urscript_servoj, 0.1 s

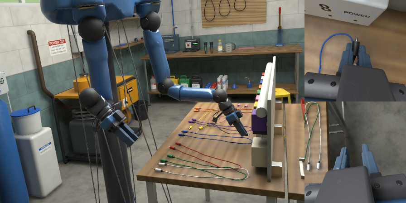R joints 52 -9 129 40 -99 -56, 392 -387 252, 65 20 -73, 30 -95 0, 28. L joints 3 4 86 -7 -60 13, 567 262 64, 49 12 -87, 25 -97 0, 14. Torso joints 841. Base. Camera 1105 -1162 681, -59 76 -27, 80 59 -10
servoj([0.9146, -0.1585, 2.2453, 0.7034, -1.7268, -0.9728]) # right
rq_move(178) # right
servoj([0.0498, 0.0698, 1.4972, -0.1141, -1.0539, 0.2300]) # left
rq_move(218) # left
set_torso([0.841])
set_base([0.000, 0.000, 0.0000])

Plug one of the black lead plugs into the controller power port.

servoj([0.9124, -0.1582, 2.2448, 0.7018, -1.7254, -0.9719]) # right
servoj([0.0751, 0.1054, 1.4524, -0.1061, -1.0341, 0.1969]) # left
rq_move(255) # left
